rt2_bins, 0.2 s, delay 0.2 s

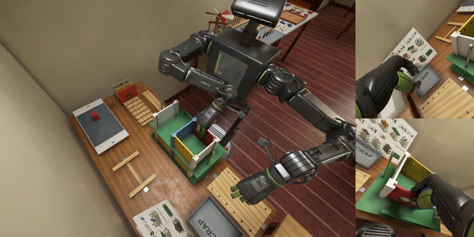R 364 102 259, 1 -1 -100, 99 -16 1, 1, tips 15 37 124, 25 52 126, 6 54 125, -10 43 56, -22 42 51. L 492 373 308, 0 -1 -100, -95 32 -1, 21, tips 15 -29 124, 24 -64 126, 7 -65 125, -10 -41 66, -22 -39 60. Base. Camera 760 285 939, -42 -39 -82, -72 70 4

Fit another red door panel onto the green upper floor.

0 128 128 133 128 128 128 233 127 123 129 128 132 129 128 132 129 128 128 128 128 128 128 128 128 128 128 128 128 200 128 128 128 128 128 128 128 128 128 128 128 128 128 128 128 128 128 128
